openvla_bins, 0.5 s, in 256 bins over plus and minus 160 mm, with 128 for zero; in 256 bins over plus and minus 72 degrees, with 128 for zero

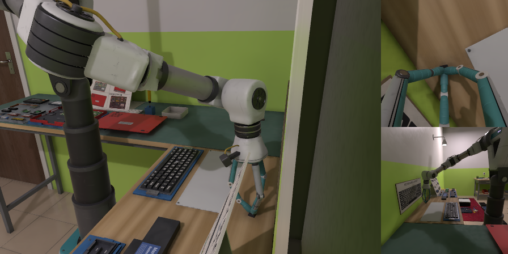R 156 206 718, 12 94 33, -20 -30 93, 0, tips 0 -6 200, 4 2 200, -6 3 200. Base. Camera 474, -3 -93 -37

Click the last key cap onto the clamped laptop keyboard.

127 123 126 128 128 128 0 128 128 128 128 128 128 128 128 128 128 128 128
